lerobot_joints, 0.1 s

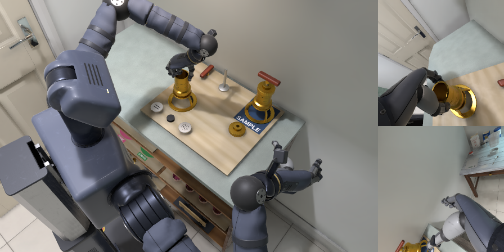R joints 11 71 29 142 -120 85 -50, 456 -331 352, 75 56 -36, 51 -83 -22, 96, tips 15 -12 123, 21 106 124, 4 106 125, -13 107 122, -28 104 102. L joints 122 24 -130 93 115 -103 171, 493 229 164, 0 0 -100, 49 -87 0, 50, tips 15 -14 125, 24 -79 125, 6 -80 126, -10 -42 56, -22 -42 51. Torso joints 670. Base. Camera -1 -492 1030, 35 47 -81, 80 -59 0
{"right_j1.pos": 11.4, "right_j2.pos": 71.4, "right_j3.pos": 29.1, "right_j4.pos": 141.9, "right_j5.pos": -119.6, "right_j6.pos": 85.2, "right_j7.pos": -49.8, "right_grip.pos": 100, "right_thumb_x.pos": 14.9, "right_thumb_y.pos": -12.0, "right_thumb_z.pos": 123.1, "right_index_x.pos": 21.1, "right_index_y.pos": 105.6, "right_index_z.pos": 124.2, "right_middle_x.pos": 3.9, "right_middle_y.pos": 106.3, "right_middle_z.pos": 125.3, "right_ring_x.pos": -12.6, "right_ring_y.pos": 106.7, "right_ring_z.pos": 121.6, "right_little_x.pos": -28.2, "right_little_y.pos": 104.4, "right_little_z.pos": 102.2, "left_j1.pos": 122.3, "left_j2.pos": 24.2, "left_j3.pos": -129.9, "left_j4.pos": 92.8, "left_j5.pos": 114.8, "left_j6.pos": -103.0, "left_j7.pos": 171.3, "left_grip.pos": 52, "left_thumb_x.pos": 14.5, "left_thumb_y.pos": -14.3, "left_thumb_z.pos": 124.6, "left_index_x.pos": 23.6, "left_index_y.pos": -78.8, "left_index_z.pos": 125.5, "left_middle_x.pos": 5.6, "left_middle_y.pos": -79.8, "left_middle_z.pos": 125.6, "left_ring_x.pos": -10.4, "left_ring_y.pos": -42.2, "left_ring_z.pos": 56.2, "left_little_x.pos": -21.9, "left_little_y.pos": -41.8, "left_little_z.pos": 51.0, "t1.pos": 669.9, "forward.pos": 0.0, "left.pos": 0.0, "turn_left.pos": 0.0}

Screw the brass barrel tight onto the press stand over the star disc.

{"right_j1.pos": 11.3, "right_j2.pos": 71.1, "right_j3.pos": 29.4, "right_j4.pos": 141.9, "right_j5.pos": -119.6, "right_j6.pos": 85.4, "right_j7.pos": -50.0, "right_grip.pos": 100, "right_thumb_x.pos": 14.9, "right_thumb_y.pos": -12.0, "right_thumb_z.pos": 123.1, "right_index_x.pos": 21.1, "right_index_y.pos": 105.6, "right_index_z.pos": 124.3, "right_middle_x.pos": 3.9, "right_middle_y.pos": 106.3, "right_middle_z.pos": 125.3, "right_ring_x.pos": -12.6, "right_ring_y.pos": 106.7, "right_ring_z.pos": 121.6, "right_little_x.pos": -28.2, "right_little_y.pos": 104.3, "right_little_z.pos": 102.2, "left_j1.pos": 121.8, "left_j2.pos": 24.2, "left_j3.pos": -130.0, "left_j4.pos": 93.2, "left_j5.pos": 114.5, "left_j6.pos": -102.4, "left_j7.pos": 171.7, "left_grip.pos": 37, "left_thumb_x.pos": 16.1, "left_thumb_y.pos": -44.4, "left_thumb_z.pos": 117.7, "left_index_x.pos": 21.9, "left_index_y.pos": -62.9, "left_index_z.pos": 122.5, "left_middle_x.pos": 5.7, "left_middle_y.pos": -63.7, "left_middle_z.pos": 121.5, "left_ring_x.pos": -10.6, "left_ring_y.pos": -42.0, "left_ring_z.pos": 56.2, "left_little_x.pos": -21.4, "left_little_y.pos": -41.1, "left_little_z.pos": 51.1, "t1.pos": 670.1, "forward.pos": -0.1, "left.pos": 0.0, "turn_left.pos": 0.0}
